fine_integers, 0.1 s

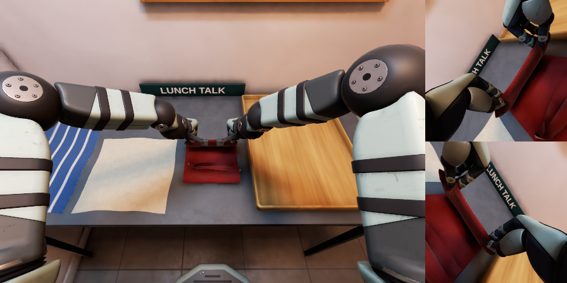R 566 -68 92, 1 1 -100, 98 21 1, 0, tips 14 30 104, 18 42 105, 5 39 106, -11 38 102. L 566 69 92, 1 -1 -100, -98 21 -1, 0, tips 13 -32 105, 18 -43 106, 5 -42 106, -10 -38 102. Base. Head 0 53. Camera 127 0 652, 61 0 -80, 0 -100 0
56646,-6826,9190,19733,24369,207,0,1393,3017,10445,1831,4168,10537,548,3877,10568,-1065,3832,10216,56594,6916,9204,-19777,24371,-254,0,1332,-3213,10506,1779,-4341,10588,495,-4152,10599,-1025,-3841,10248,0,0,0,-11,9178

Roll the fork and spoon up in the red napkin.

54518,-7119,9748,19762,24380,101,0,1563,5355,9383,1570,2825,9911,400,3069,10087,-1065,3826,10216,54468,7133,9761,-19801,24376,-135,0,1584,-5703,9404,1597,-2632,9862,433,-3328,10165,-1025,-3834,10247,4,-1,0,-21,9176
